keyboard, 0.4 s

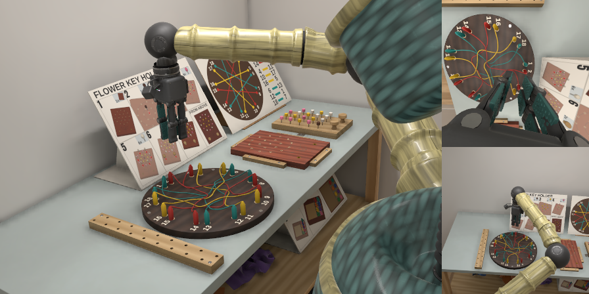R -149 443 1172, 1 100 0, -63 1 77, 23. Camera 618, -3 39 92, 100 6 0

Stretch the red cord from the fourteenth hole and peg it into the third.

> a5 r17 s22
